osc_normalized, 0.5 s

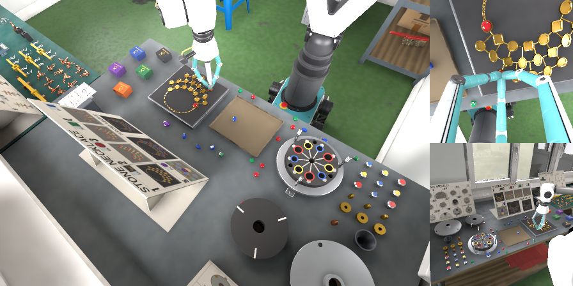R 443 -280 44, 0 0 -100, -77 -64 0, 0, tips 0 -5 200, 6 4 200, -6 3 200. Base. Camera 898 60 668, -37 -29 -88, -51 86 -7

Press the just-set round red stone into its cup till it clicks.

[-0.027, 0.080, 0.027, 0.004, 0.013, -0.041, 1.00, 0.000, -0.028, -0.008, 0.014, 0.005, -0.012, -0.010, 0.007, -0.011, 0.000, 0.000, 0.000]
